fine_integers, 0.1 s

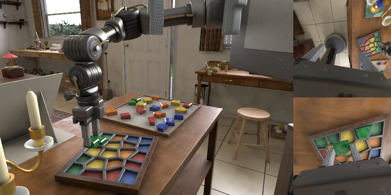R 574 -207 84, 0 -1 -100, -43 -90 1, 45. L 401 149 418, 0 0 -100, 49 -87 0, 110. Base. Camera 506 419 406, -17 -94 -29, -98 18 0
57354,-20714,8369,30559,-6992,-29,4511,40118,14862,41814,30377,7956,33,11000,0,0,0

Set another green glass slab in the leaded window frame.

60657,-16173,7680,30578,-6990,70,3561,40086,14840,41828,30372,7954,31,11000,-1,0,4
